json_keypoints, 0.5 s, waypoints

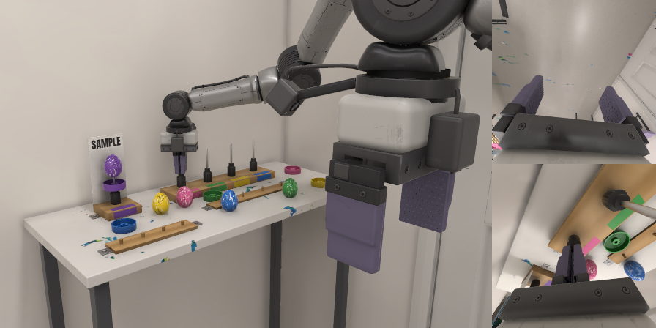R 307 -645 79, 0 0 -100, -89 45 0, 5. L 422 254 262, 1 0 -100, -96 -29 -1, 94. Base. Camera 665 493 396, -43 -87 -25, -90 44 0
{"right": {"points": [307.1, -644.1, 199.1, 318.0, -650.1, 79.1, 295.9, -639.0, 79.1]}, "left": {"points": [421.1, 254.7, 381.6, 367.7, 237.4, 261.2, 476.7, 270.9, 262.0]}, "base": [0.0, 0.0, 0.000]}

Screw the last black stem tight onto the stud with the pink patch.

{"right": {"points": [307.2, -645.0, 199.1, 310.9, -654.4, 79.1, 304.4, -635.5, 79.1]}, "left": {"points": [421.4, 254.5, 381.8, 368.1, 237.2, 261.4, 477.1, 270.7, 262.3]}, "base": [-0.1, 0.1, 0.000]}
